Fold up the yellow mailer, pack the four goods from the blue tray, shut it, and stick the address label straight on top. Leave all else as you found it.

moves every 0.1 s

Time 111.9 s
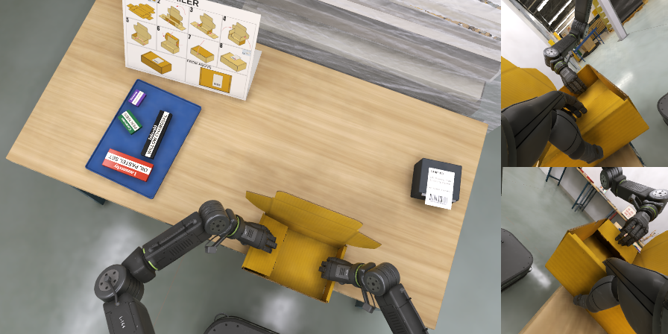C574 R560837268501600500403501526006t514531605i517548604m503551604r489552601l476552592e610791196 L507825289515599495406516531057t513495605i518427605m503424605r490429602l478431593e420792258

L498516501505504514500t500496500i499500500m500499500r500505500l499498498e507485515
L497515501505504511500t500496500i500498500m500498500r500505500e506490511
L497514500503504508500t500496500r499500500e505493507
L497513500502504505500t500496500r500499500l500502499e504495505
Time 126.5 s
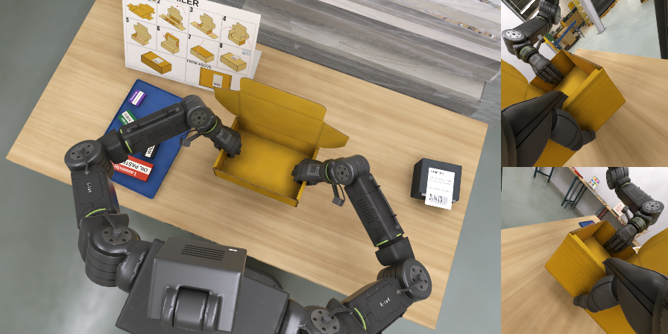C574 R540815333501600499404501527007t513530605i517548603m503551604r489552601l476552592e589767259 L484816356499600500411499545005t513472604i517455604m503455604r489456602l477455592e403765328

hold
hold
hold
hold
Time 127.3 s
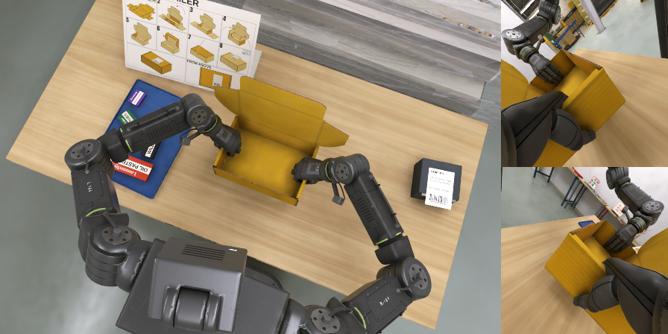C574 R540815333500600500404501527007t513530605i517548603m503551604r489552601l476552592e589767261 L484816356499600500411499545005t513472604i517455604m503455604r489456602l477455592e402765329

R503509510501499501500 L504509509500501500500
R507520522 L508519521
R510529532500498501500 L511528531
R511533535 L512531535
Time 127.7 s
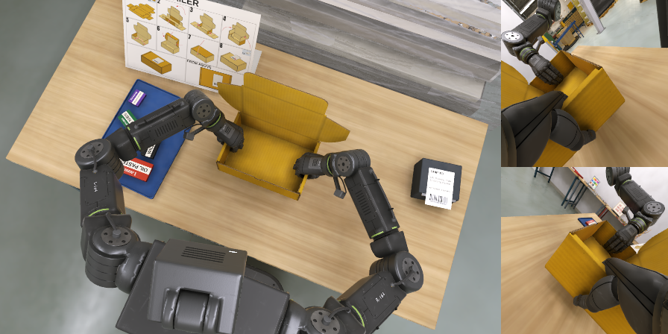C574 R542821340500600499403500526007t513530605i517548603m503551604r489552601l476552592e585769265 L486822363499600499411499546005t513472604i517454604m503455604r489456602l477455592e408766331

R510534533 L511531532501501499500
R509533528502499500500 L510530526
R506530519502499500500 L507528516
R503527510 L504526508
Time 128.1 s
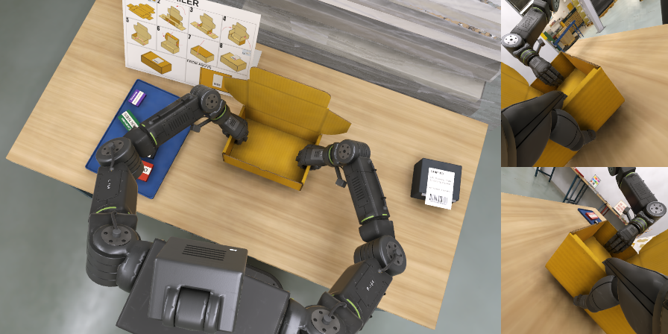C574 R545832349499600499403500525007t513530605i517548603m503551604r489552601l476552592e577771274 L489832371500600500411500546005t514472604i517454604m503455604r489457602l477455592e419769332

R500522504 L502521503t500486495m500502498
R499517500 L501516500
R499510499 L501509499
hold
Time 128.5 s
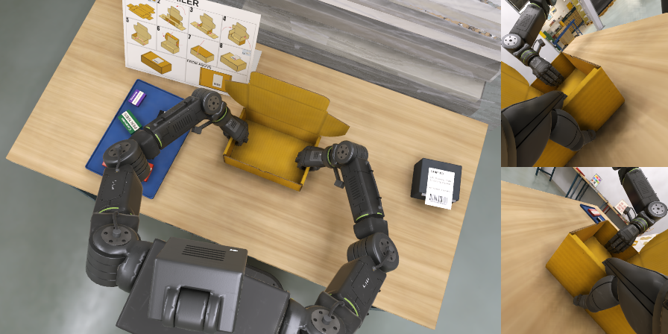C574 R545837350500600500403500524007t513530605i517548603m503551604r489552601l476552592e573772276 L489837372500600500411500546005t514472604i517454604m503455603r489457602l477455592e423771332

hold
Lm501501500
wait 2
Rt500508498i500497499 Lt500493498i500503499m500501500r500501500
Rt499500500i500499500 Lt499500500i500501500m499500500r500501500
Rt500499500i500501500m500501500r500501500l500501500 Lt500501500i500499500m500499500r500499500l500499500
Rt500499500i500502500m500502500r500502500l500502500 L500501499t500501500i500498500m500498500r500498500l500498500
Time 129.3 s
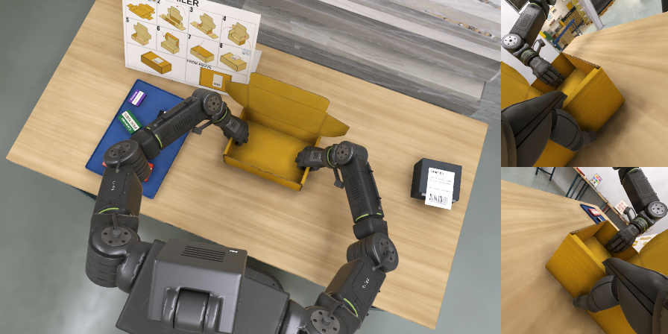C574 R545837350499600500403499524009t513528606i517549603m503551604r489552601l476552592e573773276 L489837372500600501411500546008t513474604i517454604m503455604r489457602l477455592e423771332

Rt500499499i500503500m500503500r500503500l500503500 Lt500501500i500497500m500497500r500496500l500497500
Rt500498499i500503500m500504500r500504500l500504500 Lt500502500i500497500m500496500r500496500l500496500
Rt500489499i500510502m500509501r500509500l500508500 Lt500508500i500490501m500489501r500487500l500489500
Rt499484499i500517502m500514501r500511501l500511500 Lt499514500i500484501m500486501r500483500l500483501
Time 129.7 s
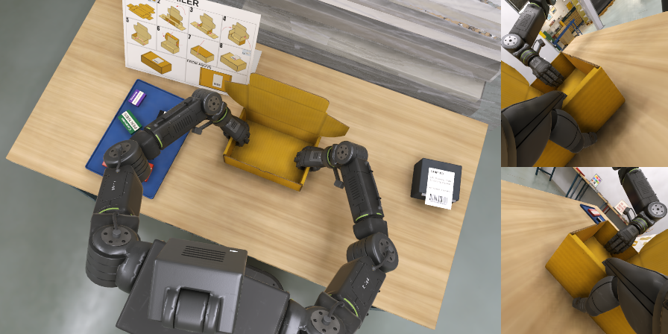C574 R545837350499600500403499524018t513525605i517553604m503556604r489557601l476557592e573773276 L489837372500600501411500546016t513477604i517449605m504449604r489451602l477450592e423771332

Rt499482499i501521501m500517501r500513501l499516500 Lt499517500i500480501m500482501r500480501l500482501
Rt500483499i501521500m500518500r500515501l500515499 Lt499518500i500480500m500481501r500480500l499481500
Rt500483500i501518500m500519500r500516500l501514497 Lt500515500i500483500m500482500r501484501l500483497
Rt500483500i500516499m500517500r500520500l502512496 Lt500509500m500487500r500487500l501488497
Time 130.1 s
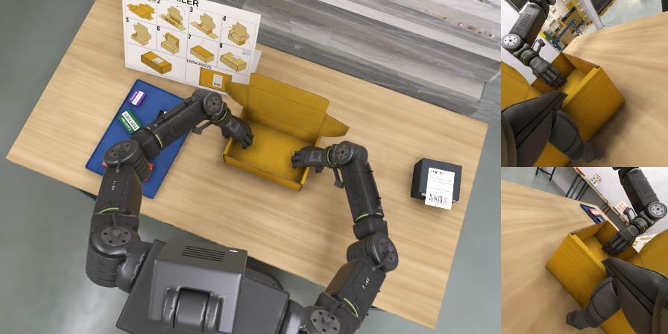C574 R545837350499600500403499524063t513503604i518580606m503578605r489575603l476575591e573773276 L489837372500600501411500546060t512498605i517425606m504426606r489426603l476425592e423771332

Rt500486499l501511495 Ll501493497
Ri500504499l500508496 Lr500497499
Rm500502500l499505497
hold
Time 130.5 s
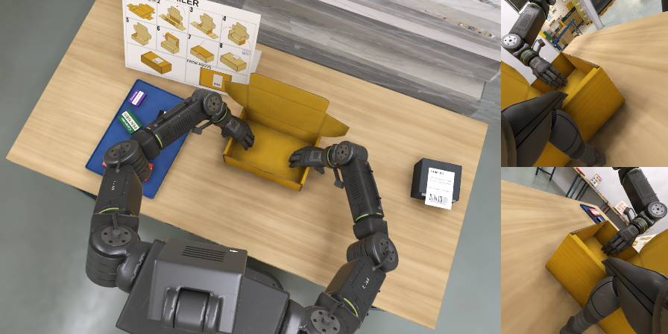C574 R545837350499600500403499524081t513489603i518589604m503590606r489590603l477585587e573773276 L489837372500600501411500546070t512502604i517420606m504420605r489419602l477421590e423771332

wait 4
R499488499 L499487499
R498466499 L498465499
R498446499500502500500 L497442499e477479510
R499434497500505500500 L496429499e474471513
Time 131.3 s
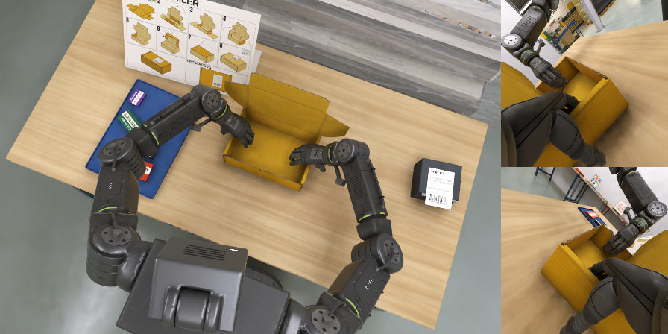C574 R545829350500600500403500525081t513489603i518589604m503590606r489590603l477585587e577771275 L489829372500600501411500546070t512502604i517420606m504420605r489419602l477421590e419769333

R502440493500510500500 L490435496500496500500e470472510
R506455490500516500500 L480453493499490500500
R509472487500520501500e524491476 L470474490499483500500
R511484485500523501500 L462490489499478500500
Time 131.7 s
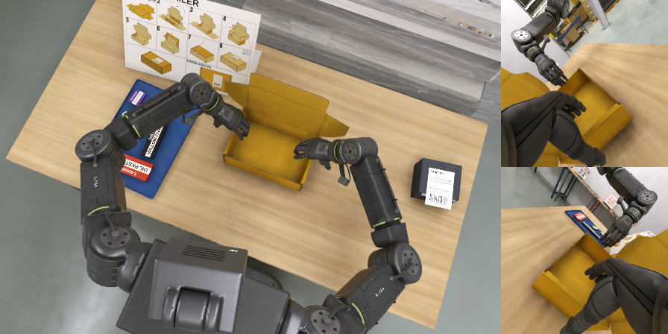C574 R546813348500600501408500539081t513489603i518589604m503590606r489590603l477585587e585766269 L484812370500600501408499538070t512502604i517420606m504420605r489419602l477421590e407761334

R512490485500524501500 L458499488499476500500
R513493485500525501500 L456503488500475500500
R513494485500525500500 L456505488500474500500
R514495485500525500500 L456506487500474500500
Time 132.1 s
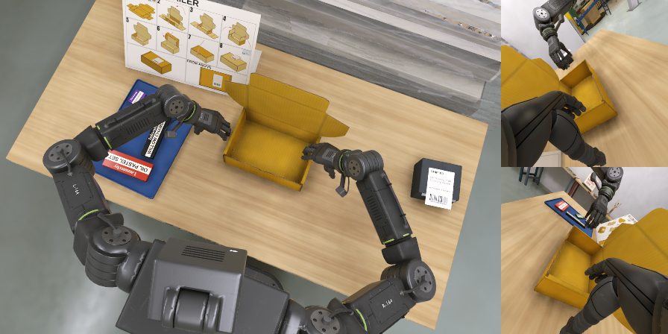C574 R550811343500600501422499562081t513489603i518589604m503590606r489590603l477585587e591765259 L470812367499600500401499512070t512502604i517420606m504420605r490419602l477421590e391758326

R513495485500525500500 L456506487500474500500
R514495485500525500500 L456506487500474500500
R513496485500524501500 L456505487500475500500
R514495486500524500500 L456505488500475500500
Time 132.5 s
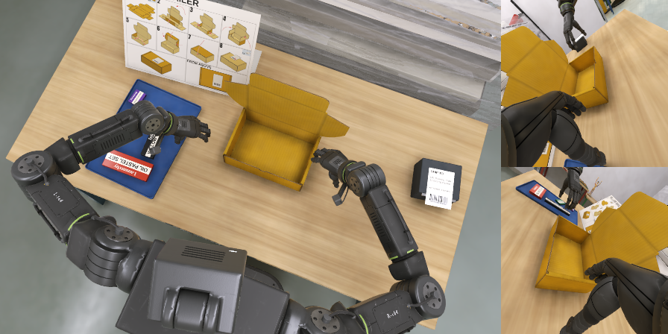C574 R555809339500600501442500581081t513489603i518589604m503590606r489590603l477585587e595764251 L456815363499600500402499482070t512502604i517420606m504420605r490419602l477421590e377751317

R514495486500525500500 L457505488500475499500
R514495486500525500500 L457506488500474500500
R513495486500525500500 L456506488500474500500
R513496485500525500500 L456505488500474500500
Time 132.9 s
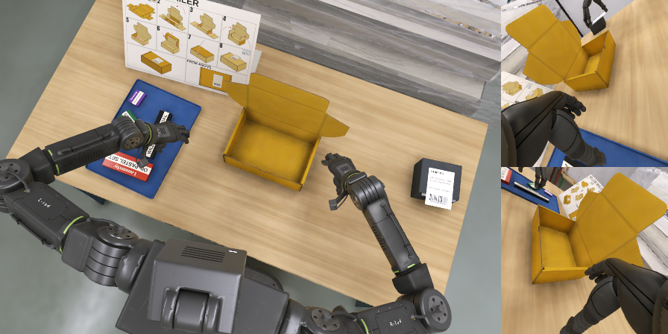C574 R559808334500600501466499594081t513489603i518589604m503590606r489590603l477585587e597763244 L442817360499600500411500455070t512502604i517420606m504420605r490419602l477421590e368741309

R511496487500521500500 L456505487500474500500
L457505487499474500500
L457505487499474500500
L458505487499474499500
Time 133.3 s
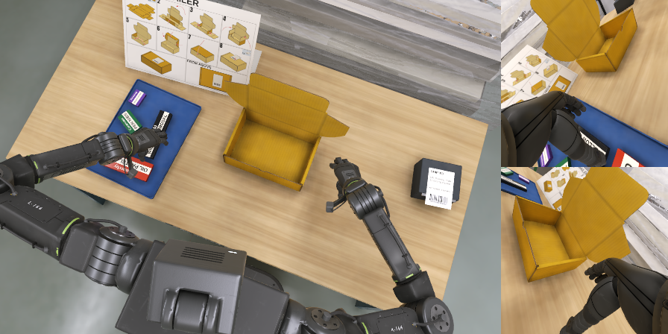C574 R562807331500600501484499599081t513489603i518589604m503590606r489590603l477585587e597763240 L427818356499600500427499431070t512502604i517420606m504420605r490419602l477421590e364730304

R501500499 L458505487500475499500
L457505487500474499500
L458508488500475500500
L459513488500475500500
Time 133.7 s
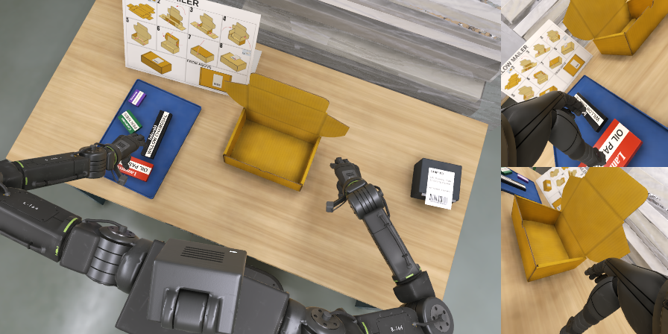C574 R562807331500600500484500599081t513489603i518589604m503590606r489590603l477585587e597763240 L414821353500600499449499414070t512502604i517420606m504420605r490419602l477421590e362722301

L467514490501480500500
L480511494
L491505497
hold
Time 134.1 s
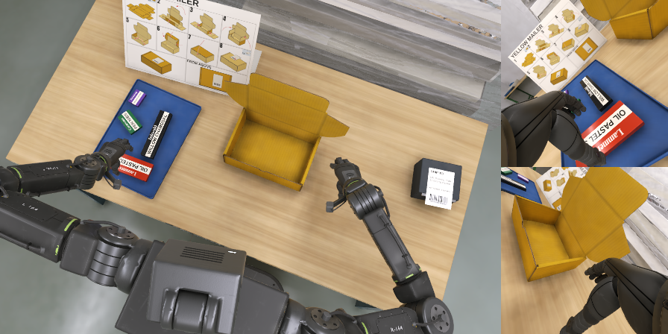C574 R562807331500600500484500599081t513489603i518589604m503590606r489590603l477585587e597763240 L405824351500600500465500406070t512502604i517420606m504420605r490419602l477421590e361722299

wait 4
L500499498
R499500498
hold
hold
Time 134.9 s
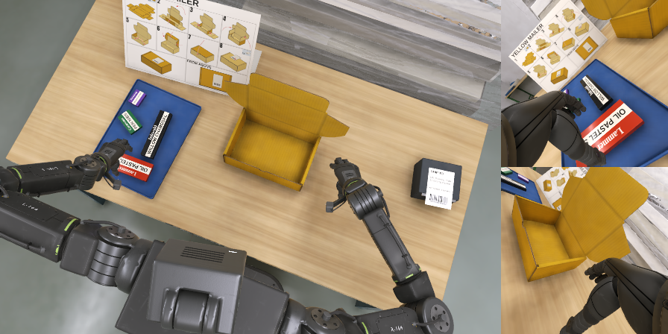C574 R562807331500600500484500599081t513489603i518589604m503590606r489590603l477585587e597763240 L405824350500600500465500406070t512502604i517420606m504420605r490419602l477421590e361721299

R500499498
hold
hold
L503516502500499500500t500502500i500497500m500498500r500498500l499496498
L505532504
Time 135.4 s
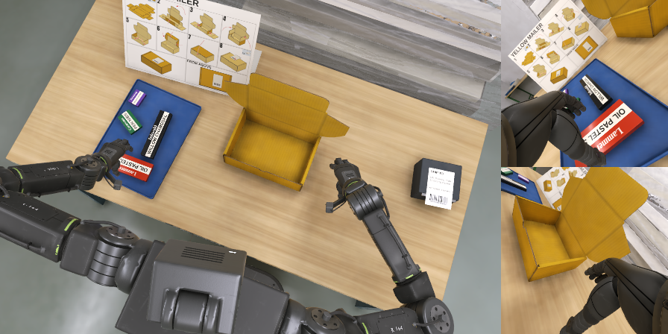C574 R562807331500600500484500599081t513489603i518589604m503590606r489590603l477585587e597763240 L405827351500600500465500406072t512503604i518418606m504419605r489418602l477421590e361722300

L505541504
L503538502
L501526500
L501513498
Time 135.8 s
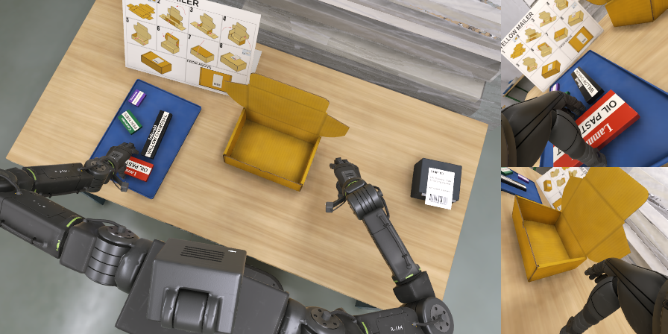C574 R562807331500600500484500599081t513489603i518589604m503590606r489590603l477585587e597763240 L406838352500600500466500406074t512504604i518417606m504418605r489418602l477420590e363733303

hold
hold
R500500500 L500503499
Lt501500500
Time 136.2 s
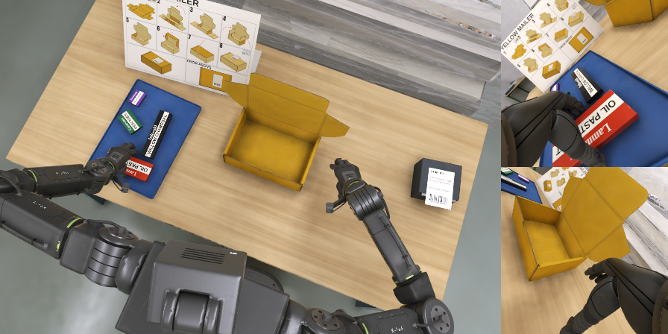C574 R562807331500600500484500599081t513489603i518589604m503590606r489590603l477585587e597763240 L406838352500600501466501406074t512504604i517417606m503418604r489418602l477420590e364734303

Lt501495500i500504500m500506501r500505500l500506502
hold
Lt500494500m500506501r500506500l500505501
Lt500494501i500504500m501506501r500506500l499503500
